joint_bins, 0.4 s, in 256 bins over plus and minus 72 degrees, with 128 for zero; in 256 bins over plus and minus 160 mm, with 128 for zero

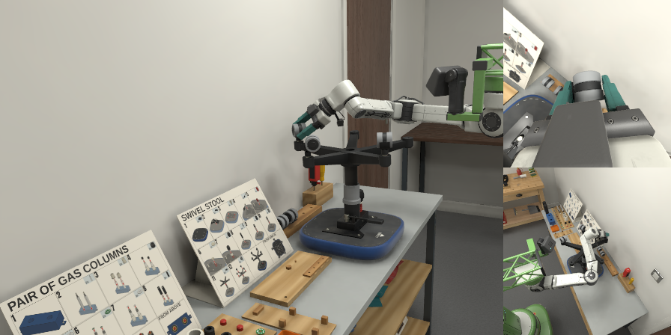R joints 24 89 -79 105 45 -77 25, 986 225 415, 76 21 -61, 59 -62 52, 55. Torso joints 402. Base. Camera 181 1740 729, 55 -80 -25, -83 -55 -6

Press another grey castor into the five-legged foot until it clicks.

127 127 128 125 130 129 126 121 128 128 128 128
